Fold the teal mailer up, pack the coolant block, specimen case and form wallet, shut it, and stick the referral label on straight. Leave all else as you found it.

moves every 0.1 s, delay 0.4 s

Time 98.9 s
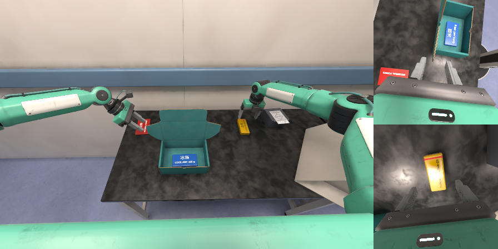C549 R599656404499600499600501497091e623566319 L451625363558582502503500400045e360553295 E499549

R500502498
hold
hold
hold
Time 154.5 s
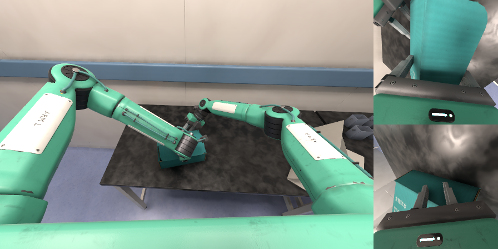C549 R500665381442575469575564517035e585585331 L498650348491587549516549415101e426552334 E499549

L498508509488500498496
L498508508488500498500
L498508503
L499508501493500500500
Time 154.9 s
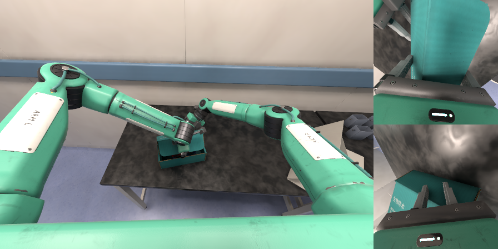C549 R500665381442575469575564517035e585585331 L497650353493592538517538409103e422551334 E499549

L499508499
L499508499e500505500
Le499505500
hold
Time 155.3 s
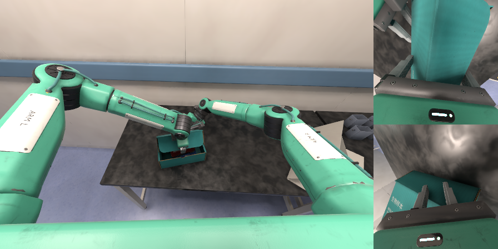C549 R500665382442576470575564517035e585585331 L497650356495595530518531407102e419551334 E499549

hold
hold
L499498499496500500490
L499490499496500500490
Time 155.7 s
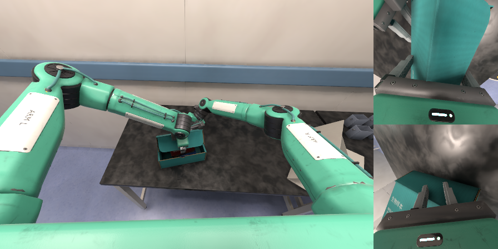C549 R500665382442576470575564517035e585585331 L497650356495595530518530406102e419551334 E499549

L499490498496500499490
L500495496497501499490
L500498497499500500490
L500500497499500500490
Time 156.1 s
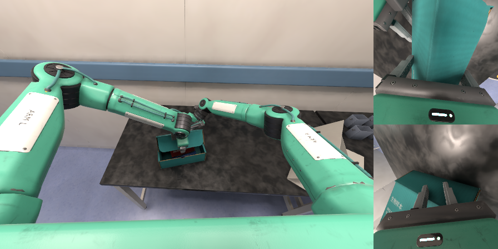C549 R500665381442575469575564517035e585585331 L496648356494595529518530406094e419550333 E499549

R500499499
L500501498498500500496
hold
L500501497
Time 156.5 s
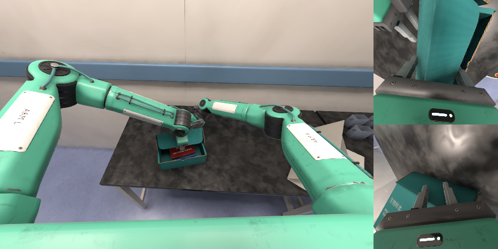C549 R500665381442575469575564517035e585585331 L496646356495596528518528406079e418549333 E499549

L500502497499500500500
L500505495502500501500e504501501
L501508493504500501500e508504502
L501509492e507505502
L501509492500500500500e503508501
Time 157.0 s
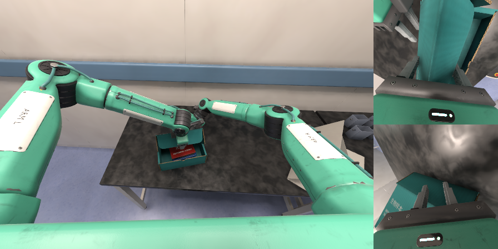C549 R500665381442575469575564517035e585585331 L496646356495596527518528406076e418549333 E499549

L501511491499500500496e504509501
L501510491497500500508
L501507492494500499500
L500506494493500499500
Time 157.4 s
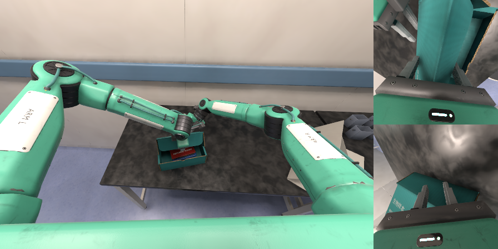C549 R500666381442575469575564517035e585586331 L497649355494595532518533407076e420550333 E499549

hold
hold
L500499499500500500500
hold
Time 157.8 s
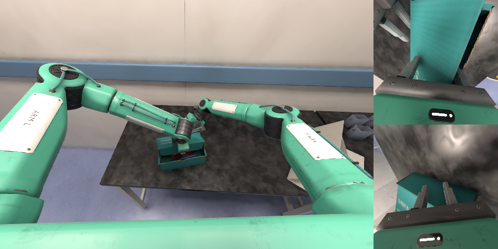C549 R500665381442575469575564517035e585585331 L497652352494596529518530406076e420552333 E499549

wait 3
L500500498
L501501497499500500500
L501502496498500499500
L502503495497500499500
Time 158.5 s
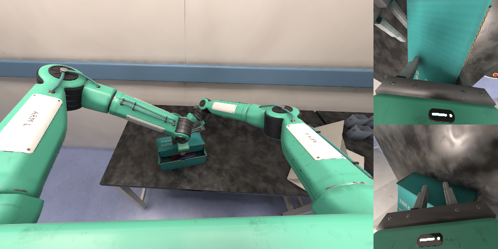C549 R500665381442575469575564517035e585585331 L497653351495596526518527405075e420552333 E499549

L501503495494500499500
L501503495492500499500
L501503496494500499500
hold
hold
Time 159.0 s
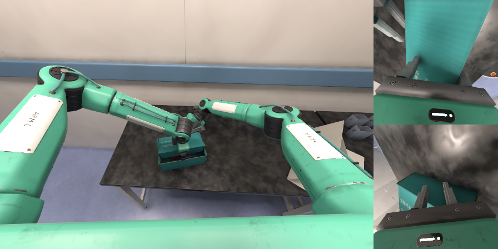C549 R500665381442575469575564517035e585585331 L498653350495597524518524405076e420553333 E499549

L501504496498500499513
L501505495497500499500
L501505495495500499500
L500503496493501499500
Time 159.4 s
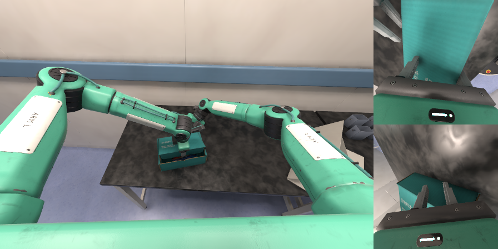C549 R500665381442575469575564517035e585585331 L498653350496598519519519404077e419553333 E499549

L500503496491501498500
L500503497490500498500
hold
L500503498496500499500
